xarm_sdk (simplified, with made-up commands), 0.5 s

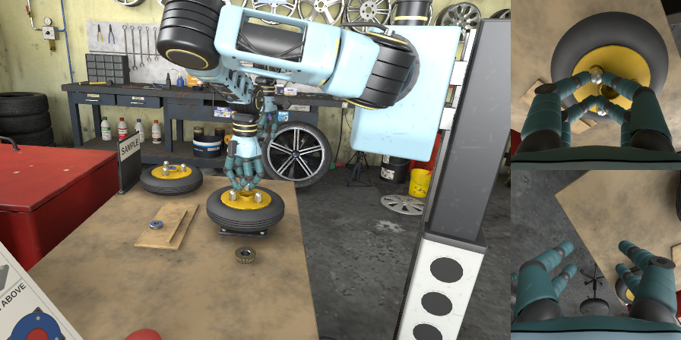R 445 -167 171, 0 0 -100, 3 100 0, 58, tips 18 -37 131, 19 37 131, -19 37 131, -19 -37 131. L 370 90 104, -1 0 -100, -96 28 0, 11, tips 18 13 129, 19 -13 130, -19 -5 127, -19 5 127. Base. Camera -8 779 426, 42 -84 -34, -89 -46 5
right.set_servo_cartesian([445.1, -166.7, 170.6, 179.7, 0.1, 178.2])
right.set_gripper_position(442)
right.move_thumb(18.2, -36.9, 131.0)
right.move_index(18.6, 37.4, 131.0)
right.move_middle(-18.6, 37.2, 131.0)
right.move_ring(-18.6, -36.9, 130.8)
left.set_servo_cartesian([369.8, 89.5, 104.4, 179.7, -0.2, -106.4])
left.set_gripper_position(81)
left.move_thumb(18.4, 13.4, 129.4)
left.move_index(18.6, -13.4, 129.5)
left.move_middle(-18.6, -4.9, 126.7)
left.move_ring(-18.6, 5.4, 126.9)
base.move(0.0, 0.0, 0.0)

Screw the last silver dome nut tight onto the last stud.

right.set_servo_cartesian([445.0, -166.6, 170.7, 179.8, 0.1, 178.2])
right.set_gripper_position(444)
right.move_thumb(18.6, -37.7, 130.5)
right.move_index(18.6, 37.8, 130.9)
right.move_middle(-18.6, 37.7, 131.0)
right.move_ring(-18.6, -37.6, 130.8)
left.set_servo_cartesian([381.3, 81.9, 103.9, 180.0, -0.1, -148.6])
left.set_gripper_position(0)
left.move_thumb(18.3, -3.7, 121.4)
left.move_index(18.6, 14.5, 113.6)
left.move_middle(-18.6, 14.1, 114.7)
left.move_ring(-18.6, -13.6, 114.9)
base.move(0.1, 0.0, 0.0)
